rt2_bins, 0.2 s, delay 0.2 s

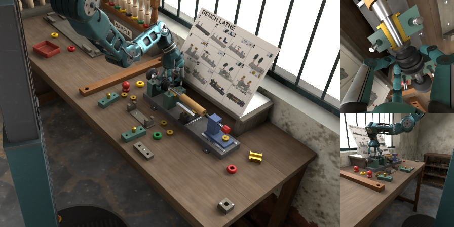R 480 283 101, 0 -1 -100, -81 59 0, 47, tips 0 -14 152, 57 33 153, -14 8 152. Base. Camera -12 -1047 1093, 27 72 -64, 95 -30 7

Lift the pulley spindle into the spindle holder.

0 128 128 128 128 128 128 187 128 131 128 125 126 129 131 127 128 128 128 128
